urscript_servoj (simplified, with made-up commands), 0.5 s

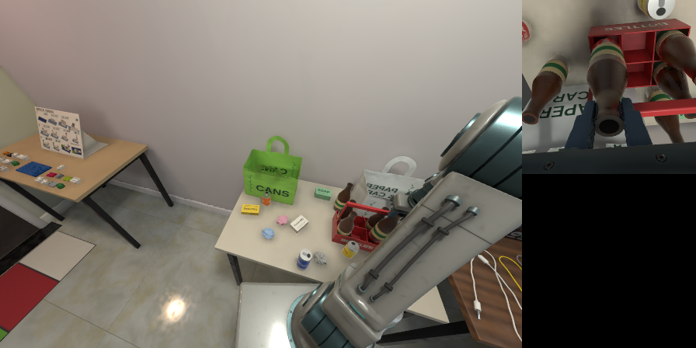R joints 49 17 -2 120 18 31 -49, 374 -341 967, 25 -8 -97, 29 96 0, 27. Torso joints 513. Base. Head 1 44. Camera 6 151 1528, 72 1 -69, 2 -100 0
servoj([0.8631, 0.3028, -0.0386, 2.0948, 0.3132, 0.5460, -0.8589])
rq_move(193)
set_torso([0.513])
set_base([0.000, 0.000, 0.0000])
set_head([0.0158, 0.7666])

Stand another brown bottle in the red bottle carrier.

servoj([0.8425, 0.4154, -0.0401, 2.0814, 0.3056, 0.4769, -0.8463])
rq_move(222)
set_base([0.000, 0.000, 0.0002])
